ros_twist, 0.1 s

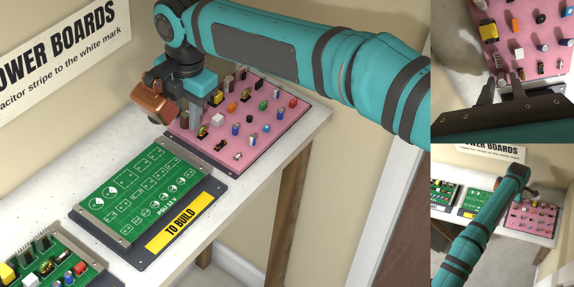R 821 -28 23, 0 0 -100, -99 -14 0, 32. Camera 173 539 873, 48 -48 -73, -68 -73 3

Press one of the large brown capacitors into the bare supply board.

twist: {linear: {x: 0.003, y: -0.001, z: -0.003}, angular: {x: 0.00, y: 0.00, z: 0.00}}
gripper: {position: 0.032}
